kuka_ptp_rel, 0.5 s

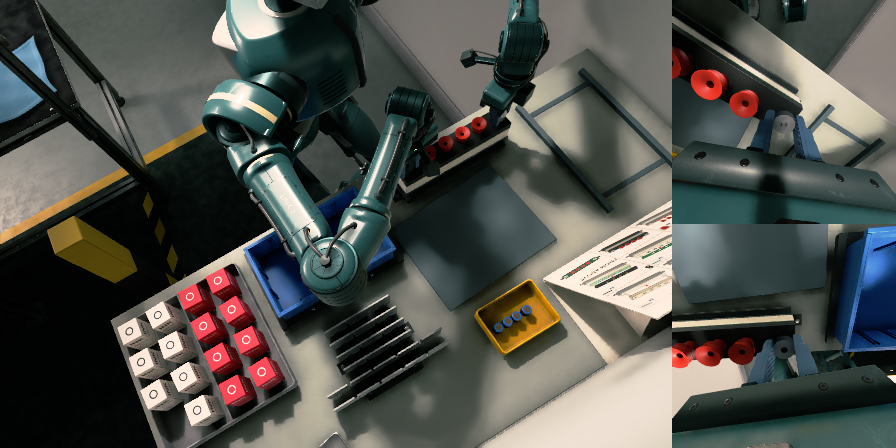R joints 98 37 -90 133 98 -90 121, 297 -100 113, 0 0 -100, -43 -90 0, 27. L joints 91 30 -84 105 92 -96 -120, 424 84 114, 0 0 -100, 26 96 0, 27. Torso joints 359. Base. Camera 479 -546 1028, -26 28 -92, 89 43 -13

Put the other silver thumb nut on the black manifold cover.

R: PTP_REL {A1 1.22, A2 0.00, A3 -1.34, A4 -0.08, A5 0.32, A6 1.15, A7 30.33}
R: GRIP(37.8)
L: PTP_REL {A1 -0.85, A2 -0.07, A3 0.95, A4 0.01, A5 -0.57, A6 -0.71, A7 -30.53}
L: GRIP(37.0)
